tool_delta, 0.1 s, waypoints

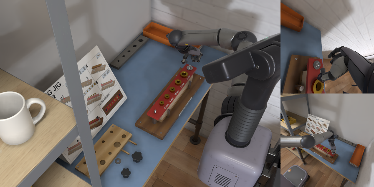R 246 979 1090, 0 100 0, 95 -1 30, 26, tips 13 13 91, 13 66 91, 5 37 62, -8 34 55. Base. Camera 1113, 0 74 67, 100 0 0

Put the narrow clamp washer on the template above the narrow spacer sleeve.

Rt500501500i500500500m500500499r500500499 B494502534
